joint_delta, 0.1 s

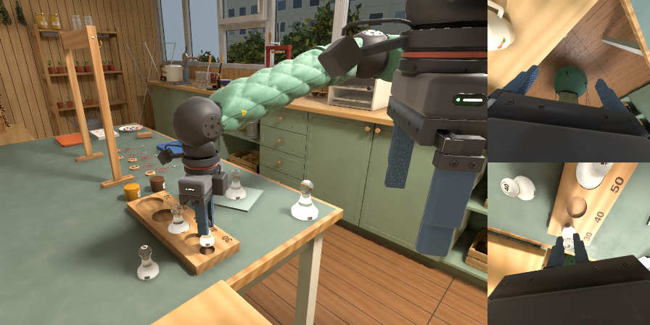R joints 101 19 -109 77 -77 77 -125, 909 -9 82, 0 0 -100, 0 -100 0, 18. L joints 103 50 -85 123 105 -98 74, 619 171 268, 0 0 -100, 0 -100 0, 110. Torso joints 544. Camera 717 445 406, 22 -90 -36, -97 -24 -1

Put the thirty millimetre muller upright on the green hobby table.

R500495501494501502499482
